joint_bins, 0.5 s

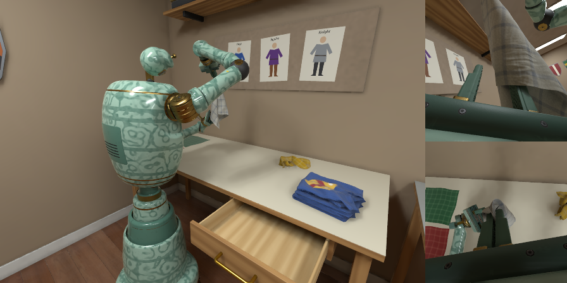R joints 126 23 -71 101 123 -124 103, 492 -54 1336, 70 10 -71, 25 -96 12, 2. L joints 41 -15 3 64 147 -97 -99, 549 -17 1133, 1 -74 67, -74 -46 -49, 43. Torso joints 331. Base. Camera -503 -886 1320, 72 63 -29, 65 -76 -1

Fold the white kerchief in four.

128 128 128 128 128 128 128 8 129 127 128 129 126 130 128 48 128 128 128 128
